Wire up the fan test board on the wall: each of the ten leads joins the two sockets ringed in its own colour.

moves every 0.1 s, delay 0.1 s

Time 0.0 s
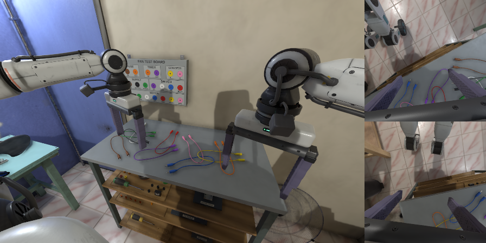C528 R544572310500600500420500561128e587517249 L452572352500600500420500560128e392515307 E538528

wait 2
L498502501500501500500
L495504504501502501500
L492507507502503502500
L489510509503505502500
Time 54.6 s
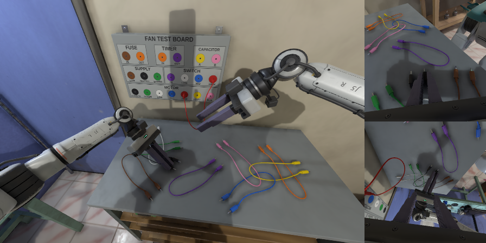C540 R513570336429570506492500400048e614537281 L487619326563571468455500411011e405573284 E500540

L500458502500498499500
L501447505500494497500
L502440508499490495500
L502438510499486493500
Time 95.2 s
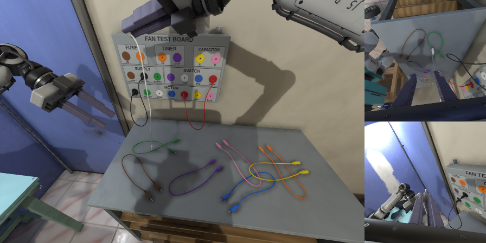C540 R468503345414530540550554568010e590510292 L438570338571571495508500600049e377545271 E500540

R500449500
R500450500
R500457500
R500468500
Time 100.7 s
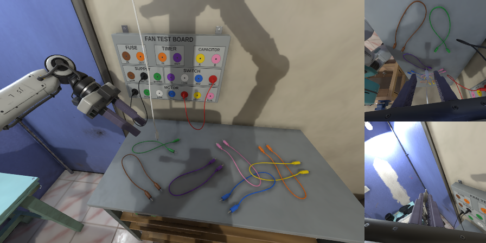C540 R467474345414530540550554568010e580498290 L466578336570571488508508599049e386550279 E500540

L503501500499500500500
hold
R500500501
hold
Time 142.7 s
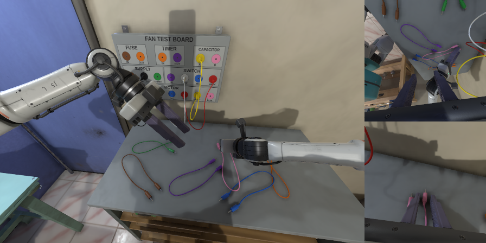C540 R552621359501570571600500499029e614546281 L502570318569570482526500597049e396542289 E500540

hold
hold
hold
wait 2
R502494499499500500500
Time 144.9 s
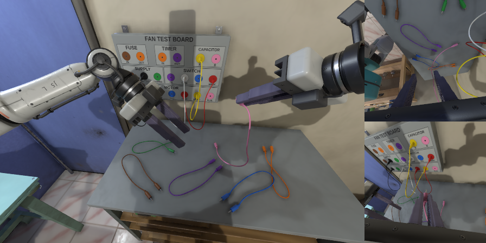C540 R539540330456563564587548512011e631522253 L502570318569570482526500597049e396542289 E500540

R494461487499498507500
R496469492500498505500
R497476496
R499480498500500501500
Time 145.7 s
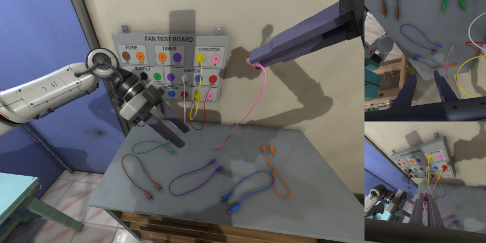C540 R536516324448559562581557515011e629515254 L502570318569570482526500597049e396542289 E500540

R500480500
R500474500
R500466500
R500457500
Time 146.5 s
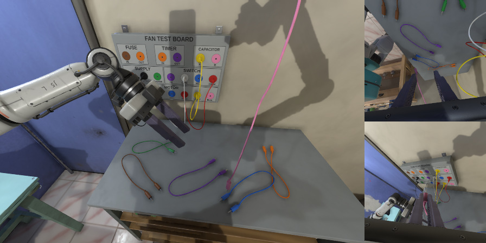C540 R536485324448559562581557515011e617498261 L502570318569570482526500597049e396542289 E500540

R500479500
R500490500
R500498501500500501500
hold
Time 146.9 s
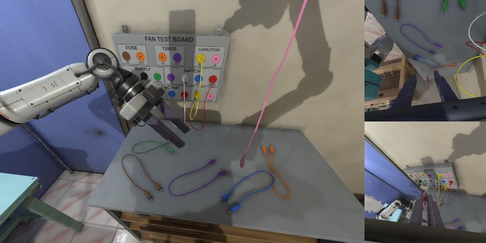C540 R536477324448559562581557515011e615495261 L502570318569570482526500597049e396542289 E500540

R500500500
hold
hold
hold
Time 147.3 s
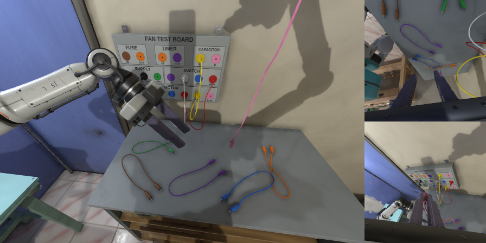C540 R536477324447558562581557515011e615495261 L502570318569570482526500597049e396542289 E500540

hold
hold
hold
hold
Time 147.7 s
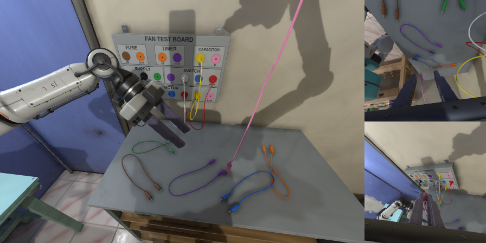C540 R536477324447558562581557515011e615495261 L502570318569570482526500597049e396542289 E500540

hold
hold
hold
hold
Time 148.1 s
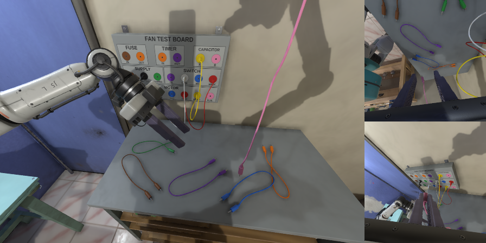C540 R536477324447558562581557515011e615495261 L502570318569570482526500597049e396542289 E500540

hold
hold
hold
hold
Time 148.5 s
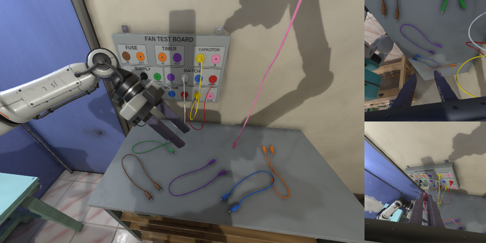C540 R536477324447558562581557515011e615495261 L502570318569570482526500597049e396542289 E500540

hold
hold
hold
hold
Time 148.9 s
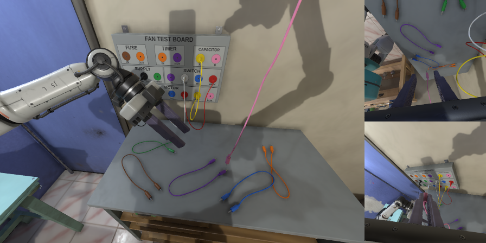C540 R536477324447558562581557515011e615495261 L502570318569570482526500597049e396542289 E500540

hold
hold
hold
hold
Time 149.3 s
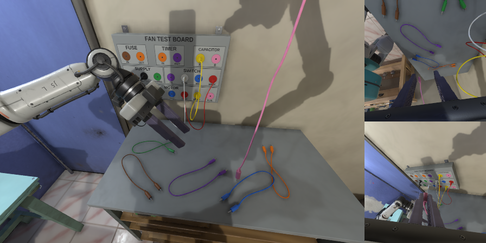C540 R536477324447558562581557515011e615495261 L502570318569570482526500597049e396542289 E500540

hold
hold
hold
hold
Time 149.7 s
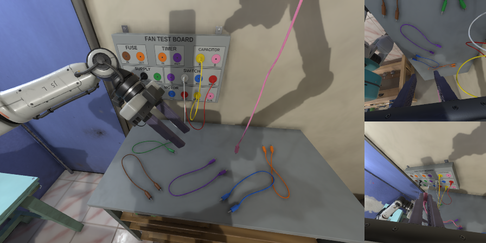C540 R536477324447558562581557515011e615495261 L502570318569570482526500597049e396542289 E500540

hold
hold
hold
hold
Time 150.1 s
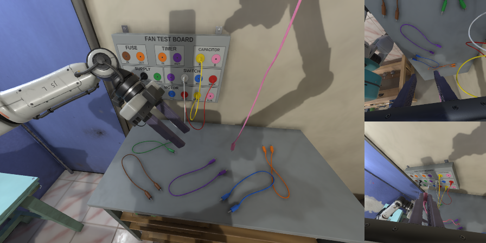C540 R536477324447558562581557515011e615495261 L502570318569570482526500597049e396542289 E500540

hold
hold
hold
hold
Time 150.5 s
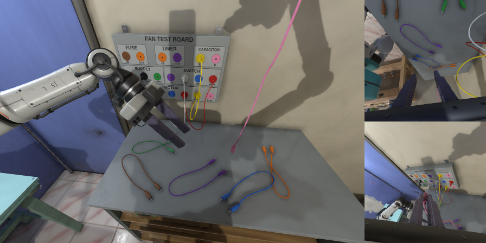C540 R536477324447558562581557515011e615495261 L502570318569570482526500597049e396542289 E500540

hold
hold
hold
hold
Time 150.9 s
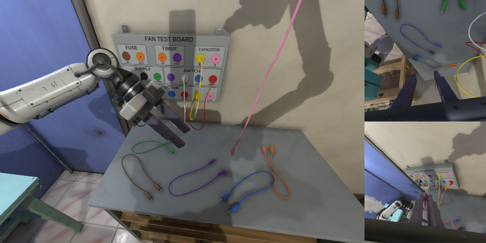C540 R536477324447558562581557515011e615495261 L502570318569570482526500597049e396542289 E500540

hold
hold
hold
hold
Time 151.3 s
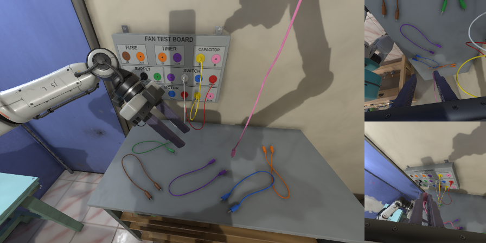C540 R536477324447558562581557515011e615495261 L502570318569570482526500597049e396542289 E500540

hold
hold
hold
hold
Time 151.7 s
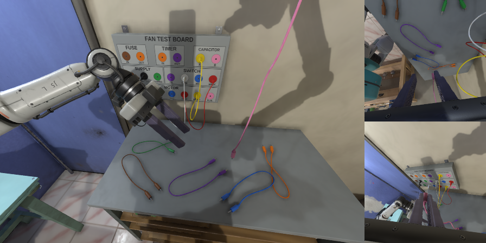C540 R536477324447558562581557515011e615495261 L502570318569570482526500597049e396542289 E500540

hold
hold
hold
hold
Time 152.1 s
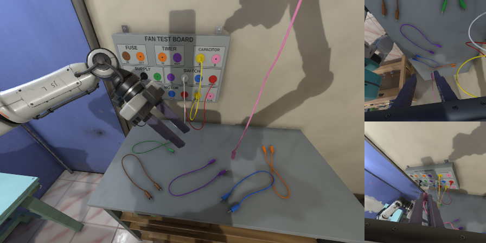C540 R536477324447558562581557515011e615495261 L502570318569570482526500597049e396542289 E500540

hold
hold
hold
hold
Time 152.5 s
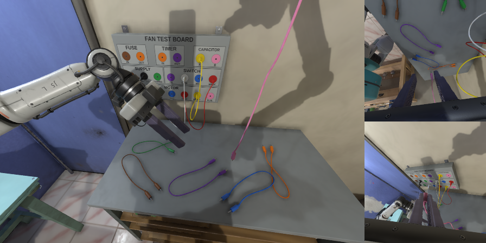C540 R536477324447558562581557515011e615495261 L502570318569570482526500597049e396542289 E500540

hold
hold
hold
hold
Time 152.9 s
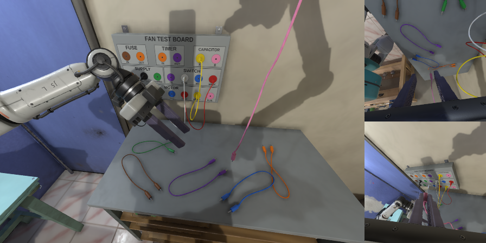C540 R536477324447558562581557515011e615495261 L502570318569570482526500597049e396542289 E500540

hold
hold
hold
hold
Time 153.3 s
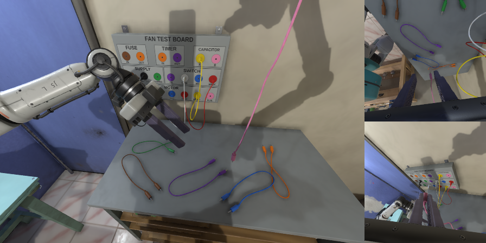C540 R536477324447558562581557515011e615495261 L502570318569570482526500597049e396542289 E500540

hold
L508503499
L519507497499500499500
L531511495498500497500
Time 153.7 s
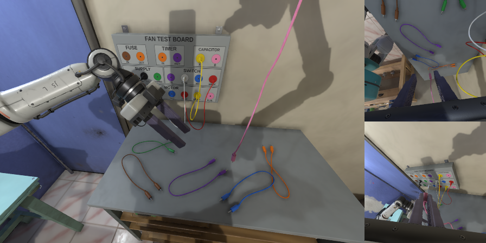C540 R536477324448558562581557515011e615495261 L504571318569570482526500597049e398543290 E500540

L540514494497500496500
L544515493497500496500
L543515493497500497500
L534512495497499497500
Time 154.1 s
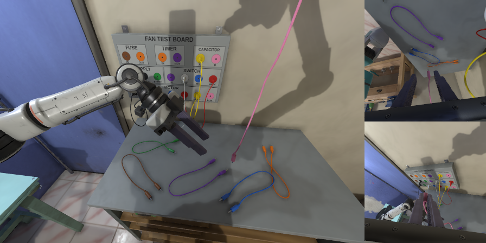C540 R536477324448558562581557515011e615495261 L519576316572566479526503597049e406547294 E500540

L523507497
L511504498
hold
hold
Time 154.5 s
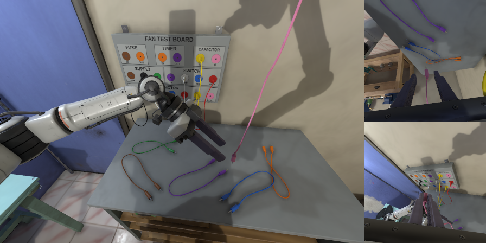C540 R536477324447558562581557515011e615495261 L530580314574563477525505597049e414549297 E500540

hold
hold
hold
L504501499
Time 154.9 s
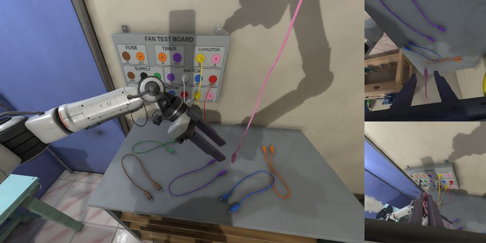C540 R536477324447558562581557515011e615495261 L530580314574563478525504597049e413549297 E500540

L510503498
L515507496
L517509495
L514509496
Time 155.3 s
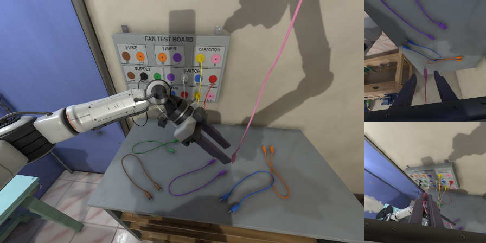C540 R536477324448558562581557515011e615495261 L536583313574563478525505597049e418550298 E500540

L510507497
L505504499
hold
hold
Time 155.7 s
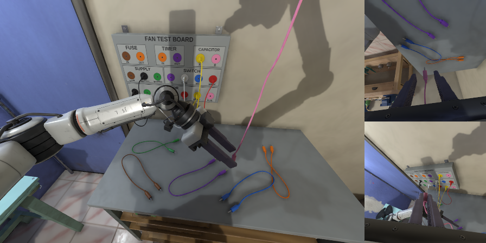C540 R536477324447558562581557515011e615495261 L539585312574563478525505597049e420551299 E500540

L500500500500500500460
L500500500500500500460
L500500500500500500460
L500500499500500500461
hold
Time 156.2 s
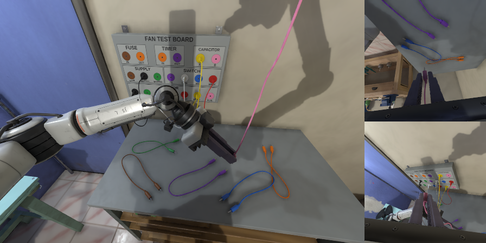C540 R536477324447558562581557515011e615495261 L539585312574563478525505597011e420551299 E500540

hold
hold
hold
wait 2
R500507503501500500500 L499499494
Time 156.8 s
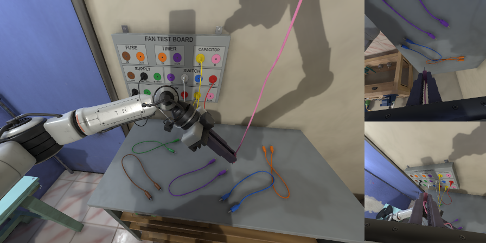C540 R536477324447558562581557515011e615495261 L539585312574563478525505597011e420551299 E500540

R501515507502501499500 L497497487501500499500
R502525513502501499500 L495490484505501498500
R501534517503501500500 L492482486510502498500
R501544522503502500500 L490471500516503497500
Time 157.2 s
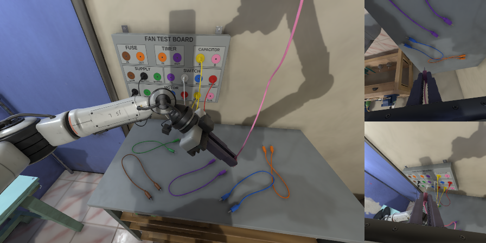C540 R536486328449557564581556515011e620502261 L537582306575563481526499597011e414548297 E500540

R501550524504503501500 L489463516520503496500
R499554526503503502500 L488461526522503496500
R499555525502503503500e513526495 L487462528523503496500
R499555524501503504500e510522495 L486463530525503497500
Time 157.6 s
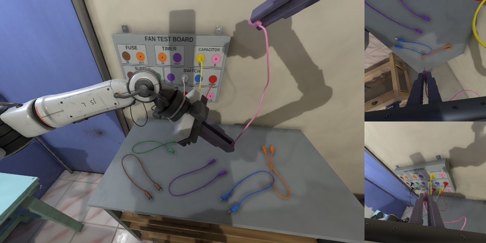C540 R536508339450553569581557515011e626514260 L532566314578563497529467590011e408540296 E500540

R499555524500504505500 L485464530525503498500
R500556524499505505500 L484467531525502499500
R501556523498506506500 L483470532526501500500
R501556522497507506500 L481472532527501501500
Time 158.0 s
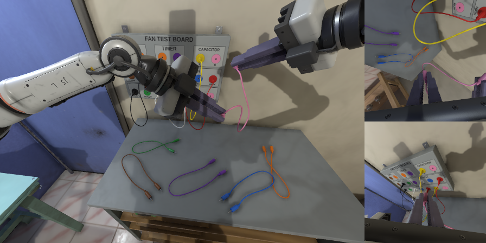C540 R536533349451549572577563509011e628523261 L525550327580558518531435570011e402534293 E500540

R502556522497507505500e498515508 L480474532528501502500
R502555524496508504500 L479478533528500503500
R501551527496508504500 L478481532527499504500
R497542530497506503500 L477484531526499505500
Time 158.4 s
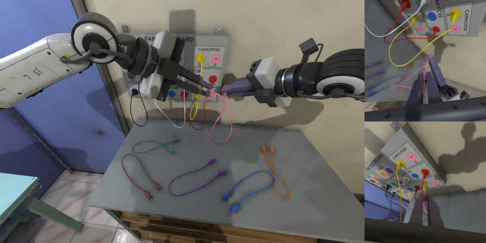C540 R536557360455550574572569497011e626531266 L516540341577549540535414536011e396532289 E500540

R492532530499503501500 L477487530526499506500e486498490
R490521526500502500500 L479492526523498506500
R491514522e486503518 L482494521519497506500
R493508518 L487496515513498504500
